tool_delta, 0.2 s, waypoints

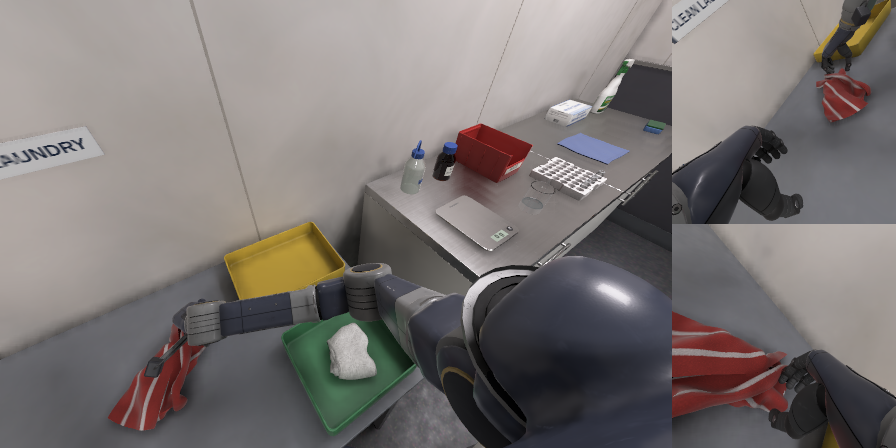R -338 669 285, -4 100 3, -81 -5 58, 37, tips 15 21 124, 21 73 125, 4 73 125, -13 74 122, -28 75 110. L -577 553 -29, 0 100 7, 11 7 -99, 60, tips 15 -9 124, 21 -84 125, 4 -85 126, -13 -84 122, -28 -87 109. Base. Head -32 44. Camera 705, 0 70 71, 100 0 0

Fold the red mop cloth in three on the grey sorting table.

R496503476502500494503t500498500i500501500m500500500r500501500l500501500 L500500500500500500501t500500500i500500500m500500500r500500500l500500500
